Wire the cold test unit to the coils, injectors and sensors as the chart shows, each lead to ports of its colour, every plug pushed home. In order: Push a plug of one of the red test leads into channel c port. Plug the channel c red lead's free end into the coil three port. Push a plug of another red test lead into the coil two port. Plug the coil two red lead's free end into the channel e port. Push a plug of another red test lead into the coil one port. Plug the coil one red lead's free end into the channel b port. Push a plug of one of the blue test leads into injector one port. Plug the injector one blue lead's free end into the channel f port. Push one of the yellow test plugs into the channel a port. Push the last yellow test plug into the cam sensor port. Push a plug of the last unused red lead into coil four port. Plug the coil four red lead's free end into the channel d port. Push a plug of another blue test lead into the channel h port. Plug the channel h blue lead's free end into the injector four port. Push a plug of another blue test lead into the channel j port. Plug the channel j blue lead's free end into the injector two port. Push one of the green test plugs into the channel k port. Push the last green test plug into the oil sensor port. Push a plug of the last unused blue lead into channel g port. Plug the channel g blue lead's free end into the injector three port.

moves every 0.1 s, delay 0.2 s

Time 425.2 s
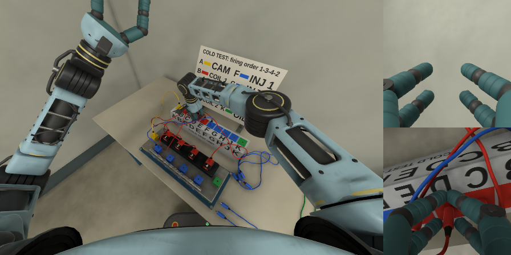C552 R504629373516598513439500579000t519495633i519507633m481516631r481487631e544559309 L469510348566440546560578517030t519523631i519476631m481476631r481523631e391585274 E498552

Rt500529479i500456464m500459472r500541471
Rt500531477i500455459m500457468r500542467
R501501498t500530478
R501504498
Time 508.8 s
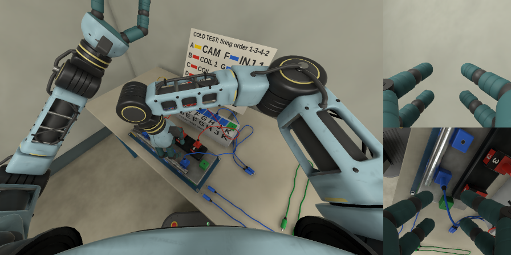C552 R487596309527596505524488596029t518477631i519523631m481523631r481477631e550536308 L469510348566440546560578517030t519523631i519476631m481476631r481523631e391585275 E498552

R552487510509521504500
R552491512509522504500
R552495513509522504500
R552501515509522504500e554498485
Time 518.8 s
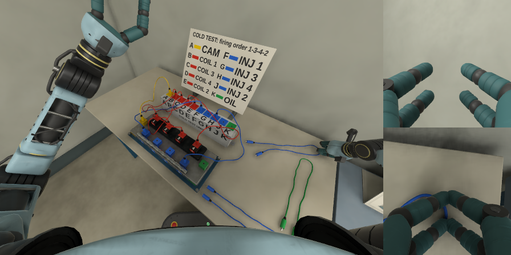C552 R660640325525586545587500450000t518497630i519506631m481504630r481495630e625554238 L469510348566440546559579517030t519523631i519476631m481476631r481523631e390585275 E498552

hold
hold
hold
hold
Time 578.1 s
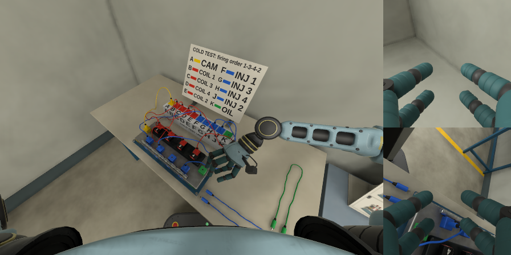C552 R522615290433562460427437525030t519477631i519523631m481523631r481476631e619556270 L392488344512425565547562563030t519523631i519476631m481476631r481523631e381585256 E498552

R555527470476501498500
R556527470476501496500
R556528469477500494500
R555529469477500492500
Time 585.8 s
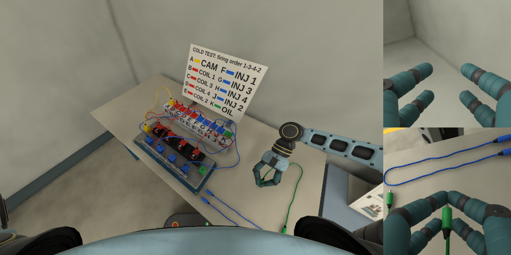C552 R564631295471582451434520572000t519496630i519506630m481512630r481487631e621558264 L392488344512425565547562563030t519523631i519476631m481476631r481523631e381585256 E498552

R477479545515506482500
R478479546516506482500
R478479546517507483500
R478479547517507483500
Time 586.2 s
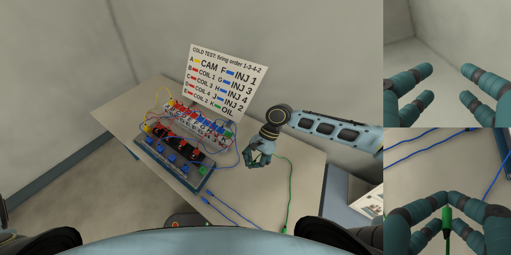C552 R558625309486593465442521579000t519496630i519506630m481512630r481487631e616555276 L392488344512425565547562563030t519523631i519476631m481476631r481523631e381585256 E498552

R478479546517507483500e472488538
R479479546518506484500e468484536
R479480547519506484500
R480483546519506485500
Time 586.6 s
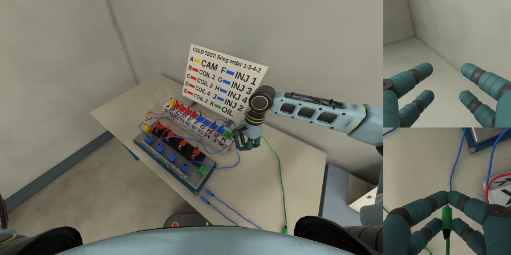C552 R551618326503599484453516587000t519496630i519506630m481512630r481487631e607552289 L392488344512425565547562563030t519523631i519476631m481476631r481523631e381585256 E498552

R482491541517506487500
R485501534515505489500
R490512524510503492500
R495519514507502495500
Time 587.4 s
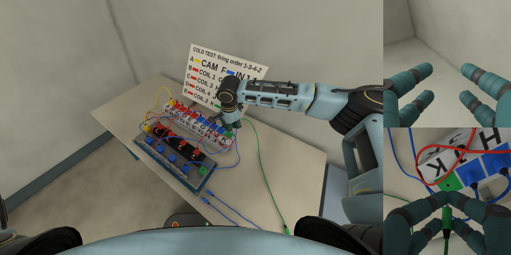C552 R542618347526596510464500593000t519496630i519506630m481512630r481487631e592550301 L392488344512425565547562563030t519523631i519476631m481476631r481523631e381585255 E498552

hold
hold
hold
hold
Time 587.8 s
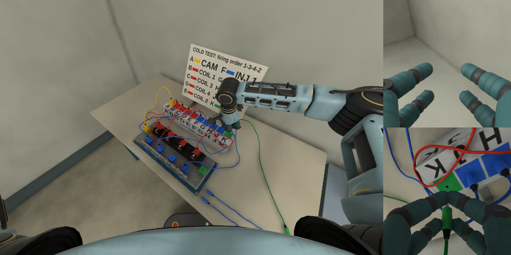C552 R542618347526596510464500593000t519496630i519506630m481512630r481487631e592550301 L392488344512425565547562563030t519523631i519476631m481476631r481523631e381585256 E498552

R502500499
hold
hold
hold
R502507498500499500500
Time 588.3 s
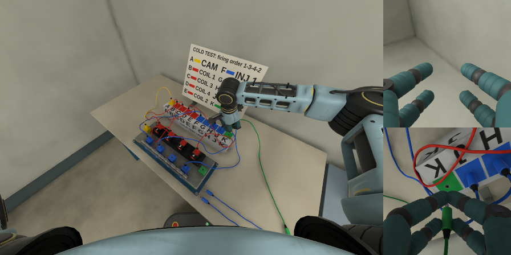C552 R543618347526596510463500593000t519496630i519506630m481512630r481487631e592550301 L392488344512425565547562563030t519523631i519476631m481476631r481523631e381585256 E498552

R502516498500497499500t500517491i500474484m500473485r500528485
R501522498t500525483i500463471m500461472r500539472
R501524498500497499500t500526482i500462469m500460470r500540470
R500520498
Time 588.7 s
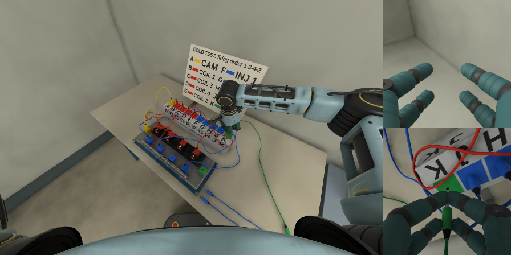C552 R543623347526596510462501592000t519497630i519506630m481511630r481488631e592552301 L392488344512425565547562563030t519523631i519476631m481476631r481523631e381585256 E498552

R501516498500498500500t500525482i500462468
R501511499r500540469
R501508499
hold
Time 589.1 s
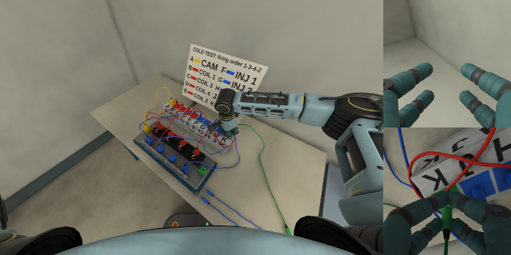C552 R543629347527596511459501591000t519497629i519506630m481511630r481488630e591555301 L392488344512425565547562563030t519523631i519476631m481476631r481523631e381585256 E498552

hold
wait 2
R500502499
R500505499
R499507498e496501502
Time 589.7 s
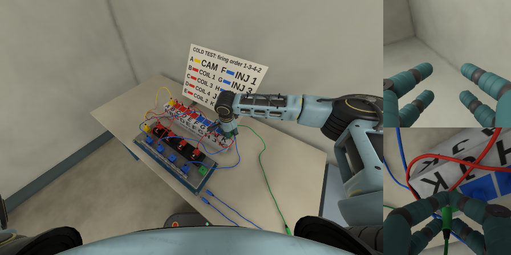C552 R543630347526596511459501591000t519497629i519506630m481511630r481488630e591555301 L392488344512425565547562563030t519523631i519476631m481476631r481523631e381585256 E498552

R499509498e496502502
R500511498e496502502
R500513498r500540470
hold
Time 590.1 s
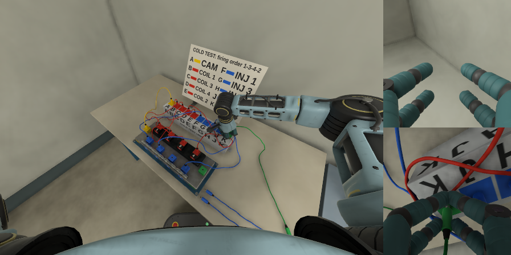C552 R542632347527596511459500591000t519497629i519506630m481511630r481488630e590556302 L392488344512425565547562563030t519523631i519476631m481476631r481523631e381585256 E498552

R501509499
hold
hold
hold
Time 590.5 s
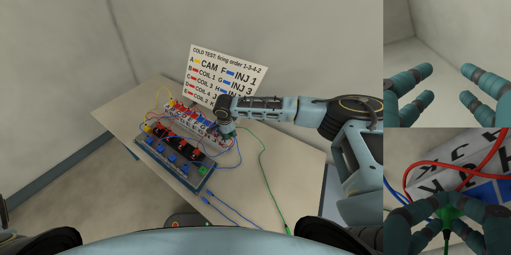C552 R542633347527596512460500592000t519497629i519506630m481511630r481488630e589556303 L392488344512425565547562563030t519523631i519476631m481476631r481523631e381585256 E498552

hold
hold
R502501498
R502496498
R501495498
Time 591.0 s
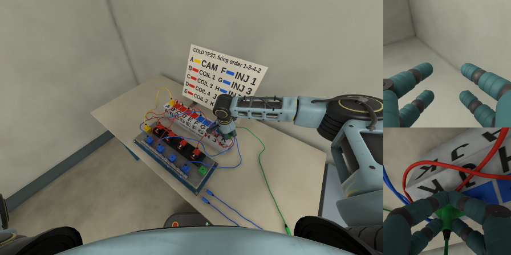C552 R542633347527596512460500591000t519497629i519506630m481511630r481488630e589556303 L392488344512425565547562563030t519523631i519476631m481476631r481523631e381585256 E498552

hold
R501496498
hold
hold
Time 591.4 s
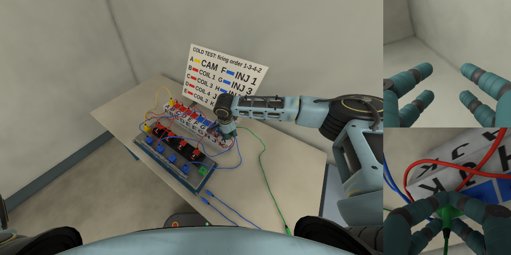C552 R542632346526596511459501591000t519497629i519506630m481511630r481488630e590556301 L392488344512425565547562563030t519523631i519476631m481476631r481523631e381585255 E498552

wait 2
Rt500518488i500469477m500467478r500533478
Rt500500497i500491493m500487493r500513492
Rt500484501i500512500m500508500r500493500
Rt500481502i500517502m500512501r500489501
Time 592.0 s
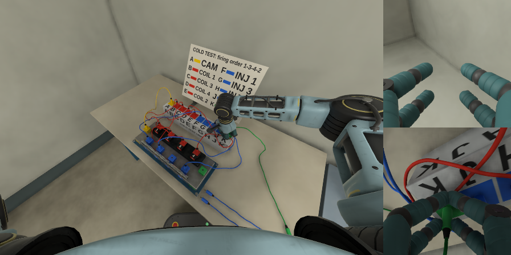C552 R542632346526596511459501591000t519496629i519506630m481511630r481488631e590556301 L392488344512425565547562563030t519523631i519476631m481476631r481523631e381585255 E498552

Rm500513501r500488501
Rm500512501r500492501
Ri500505500r500497500
R500500499m500506500
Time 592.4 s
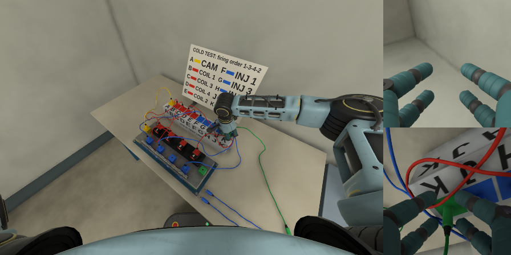C552 R542632346526596511459501591026t519478631i519520631m481522631r481478631e590556302 L392488344512425565547562563030t519523631i519476631m481476631r481523631e381585256 E498552

R495492497
R488482494m500502500
R478469490
R470459486m500499500
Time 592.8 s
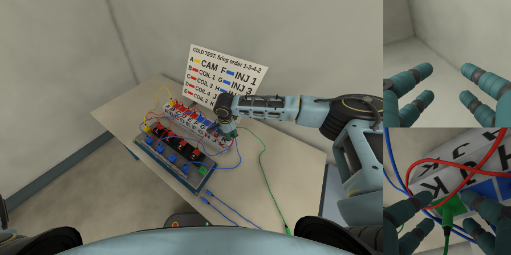C552 R541630346526596511459501591030t519477631i519523631m481527631r481477631e589555302 L392488344512425565547562563030t519523631i519476631m481476631r481523631e381585255 E498552

R467454483499500500500m500497500
R468454480498499500500m500496500e481481508
R479464476494497500500m500496500e489482504
R492476471491494500500e496490501
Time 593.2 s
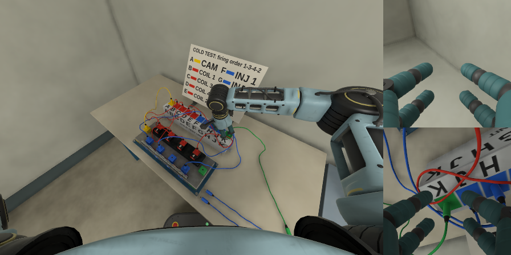C552 R532617342526596511459501591030t519477631i519523631m481526631r481477631e585550304 L392488344512425565547562563030t519523631i519476631m481476631r481523631e381585256 E498552

R507491466486492500500e511498495
R520504462482490501500
R528513459479488502500
R532517458478487502500
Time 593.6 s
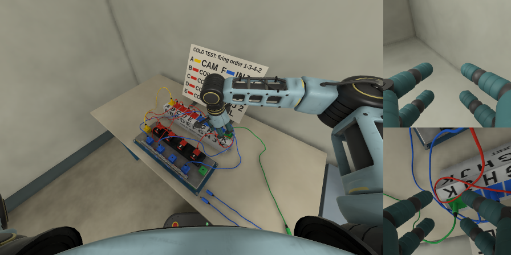C552 R529610332526597502453510588030t519477631i519523631m481523631r481477631e587547303 L392488344512425565547562563030t519523631i519476631m481476631r481523631e381585256 E498552

R532518458478487503500
R532518458478488504500
R533518458478488505500
R533518458478488506500
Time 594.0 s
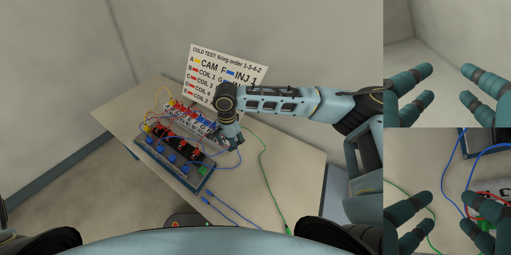C552 R540616316524595480439530573030t519477631i519523631m481523631r481477631e597552298 L392488344512425565547562563030t519523631i519476631m481476631r481523631e381585256 E498552

R533518458478488507500
R533518459479488508500e524510476
R533519459479489509500e523508475
R533519459479489509500
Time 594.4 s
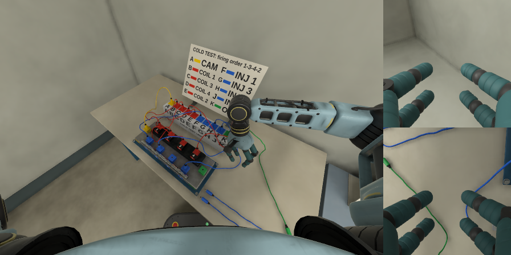C552 R550621302520590461427540555030t519477631i519523631m481523631r481477631e606556290 L392488344512425565547562563030t519523631i519476631m481476631r481523631e381585256 E498552

R533519459479490510500
R533518459480490511500
R533518460480490512500
R533518460480490512500
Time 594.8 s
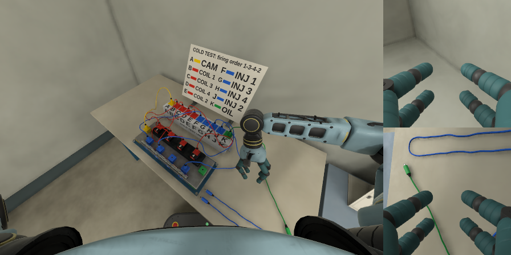C552 R560627290517582445417542537030t519477631i519523631m481523631r481477631e613559281 L392488344512425565547562563030t519523631i519476631m481476631r481523631e381585256 E498552

R533518460481491513500
R532518461481492513500
R532518461482493514500
R532518462482493514500
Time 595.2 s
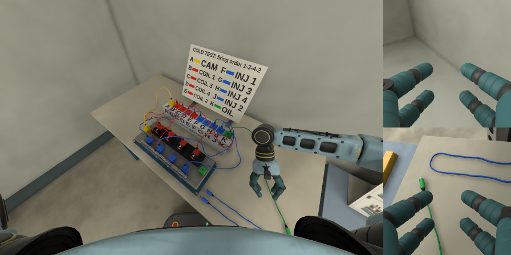C552 R572634275512568427407534517030t519477631i519523631m481523631r481477631e618561272 L392488344512425565547562563030t519523631i519476631m481476631r481523631e381585256 E498552

R533519462482494515500
R533519462482494516500
R532520463483495516500
R530520464484496515500
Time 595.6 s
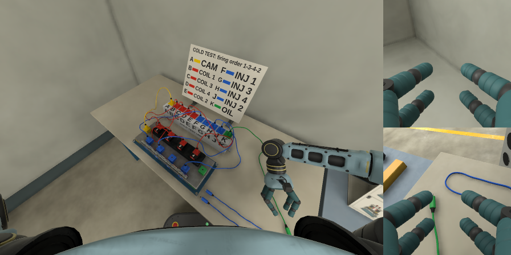C552 R582640262506552415402519504030t519477631i519523631m481523631r481477631e620563266 L392488344512425565547562563030t519523631i519476631m481476631r481523631e381585256 E498552

R526520470487497513500
R520518477491498510500
R512512485495498506500
R506506492498499503500
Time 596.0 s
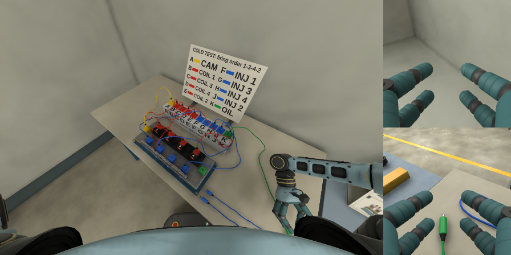C552 R591646252502539408400504499030t519477631i519523631m481523631r481477631e620566264 L392488344512425565547562563030t519523631i519476631m481476631r481523631e381585256 E498552

hold
hold
hold
hold
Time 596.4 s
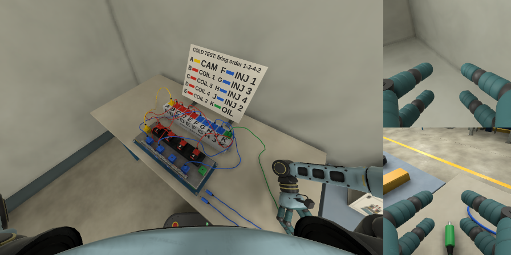C552 R593648249502536407400500498030t519477631i519523631m481523631r481477631e620567264 L392488344512425565547562563030t519523631i519476631m481476631r481523631e381585256 E498552

hold
R499500500
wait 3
R498509502499500500500t500503500i500497500m500497500r500503500e494505513
R497517505498500500500t500505500i500496500m500495500r500505500
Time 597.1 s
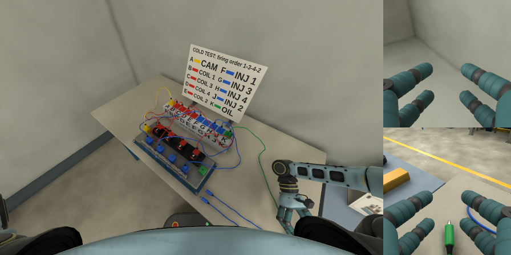C552 R593648250502536407400500498030t519477631i519523631m481523631r481477631e620567264 L392488344512425565547562563030t519523631i519476631m481476631r481523631e381585256 E498552

R497522506i500496500
R498521504499500500500t500503499i500495499m500495499r500505499
R499517501t500512496i500481493m500482493r500519493
R499512500t500504499i500494498m500494498r500506498
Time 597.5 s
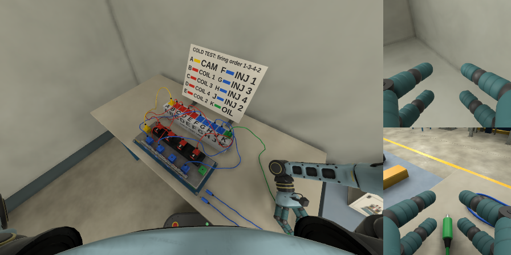C552 R592654251502534406400500498022t519481631i519519631m481518631r481481631e616571270 L392488344512425565547562563030t519523631i519476631m481476631r481523631e381585256 E498552

Rt500509497i500487495m500486495r500514495
Rt500494503i500509504m500507503r500494503
Rm500508503r500493503
Ri500510504m500509503r500493503
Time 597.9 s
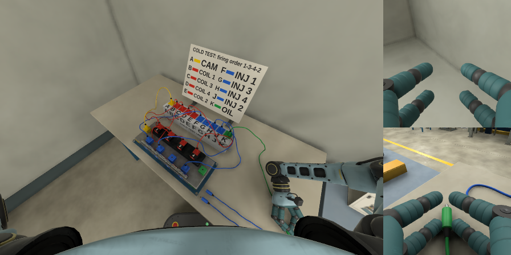C552 R592657252502534406400500498002t519489628i519508627m481512629r481487629e615573272 L392488344512425565547562563030t519523631i519476631m481476631r481523631e381585256 E498552

Rt500497500m500508502r500492502
hold
Rt500503500i500498500m500502502r500498502
Rt500505500i500495500m500497501r500503501
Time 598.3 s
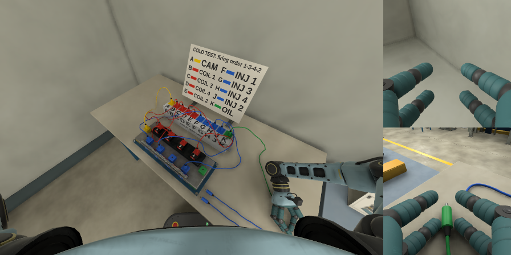C552 R592656252502534406400500498019t519482631i519518631m481517631r481484631e615573272 L392488344512425565547562563030t519523631i519476631m481476631r481523631e381585256 E498552

Rm500495500r500504500
Rt500505500i500495500m500493500r500506500
Rt500505500i500495500m500493499r500507499
Rt500505500i500495500m500492499r500507499
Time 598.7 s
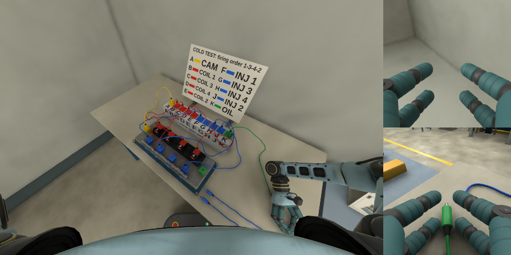C552 R592656252502534406400500498009t519487631i519513631m481516632r481485632e615573272 L392488344512425565547562563030t519523631i519476631m481476631r481523631e381585256 E498552

Rt500505500i500495500m500492499r500508499
Rt500505500i500495500m500497499r500502499
Rt500501499i500499499m500495498r500504498
R501499498t500503498i500494497m500490496r500510496
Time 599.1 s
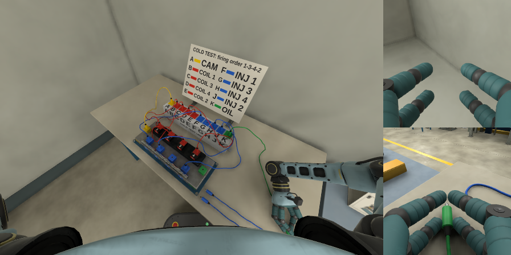C552 R592656252502534406400500498000t519494631i519508631m481514633r481487632e615573272 L392488344512425565547562563030t519523631i519476631m481476631r481523631e381585256 E498552

R502495498t500507496i500488494m500483493r500516493
R501487498t500510495i500484491m500479490r500521490
R501479499
R500480499i500485492
hold
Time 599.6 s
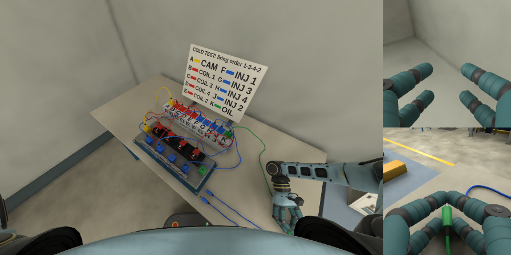C552 R591654251502534406400500498000t519495630i519506630m481512632r481488631e616570269 L392488344512425565547562563030t519523631i519476631m481476631r481523631e380585256 E498552

hold
hold
hold
hold
